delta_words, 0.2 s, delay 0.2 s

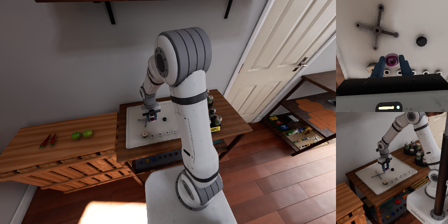R -105 586 466, 0 100 -1, 94 1 34, 34. Base. Camera 1527, 0 74 67, 100 0 0

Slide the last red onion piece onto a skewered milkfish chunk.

R right 93 up 21 away 52 cw 3 close 1 B500500500
